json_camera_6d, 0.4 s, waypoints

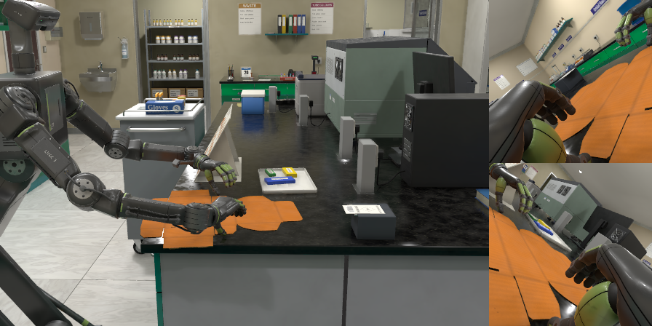R -48 180 1572, 30 62 73, 35 -78 52, 56, tips 17 9 124, 21 81 126, 4 81 125, -12 81 122, -27 83 109. L -80 93 1917, 43 87 -27, -52 47 71, 55, tips 16 -11 124, 21 -81 126, 4 -80 125, -12 -81 122, -27 -83 109. Base. Camera 600, -1 -97 -25
{"right": {"position": [-0.048, 0.180, 1.572], "rotation": [-0.889, -0.103, 0.446, 0.350, -0.782, 0.516], "gripper": 0.056, "thumb": [0.017, 0.009, 0.124], "index": [0.021, 0.081, 0.126], "middle": [0.004, 0.081, 0.125], "ring": [-0.012, 0.081, 0.122], "little": [-0.027, 0.083, 0.109]}, "left": {"position": [-0.080, 0.093, 1.917], "rotation": [-0.742, 0.166, -0.650, -0.518, 0.473, 0.712], "gripper": 0.055, "thumb": [0.016, -0.011, 0.124], "index": [0.021, -0.081, 0.126], "middle": [0.004, -0.080, 0.125], "ring": [-0.012, -0.081, 0.122], "little": [-0.027, -0.083, 0.109]}, "base": [0.000, 0.000, 0.000]}

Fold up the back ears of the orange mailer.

{"right": {"position": [-0.049, 0.178, 1.586], "rotation": [-0.887, -0.101, 0.450, 0.351, -0.782, 0.515], "gripper": 0.056, "thumb": [0.016, 0.010, 0.124], "index": [0.021, 0.081, 0.126], "middle": [0.004, 0.081, 0.125], "ring": [-0.012, 0.081, 0.122], "little": [-0.027, 0.083, 0.109]}, "left": {"position": [-0.080, 0.097, 1.906], "rotation": [-0.740, 0.170, -0.650, -0.518, 0.472, 0.713], "gripper": 0.053, "thumb": [0.015, -0.013, 0.125], "index": [0.021, -0.081, 0.126], "middle": [0.004, -0.080, 0.125], "ring": [-0.012, -0.081, 0.122], "little": [-0.027, -0.082, 0.109]}, "base": [0.000, 0.000, 0.000]}
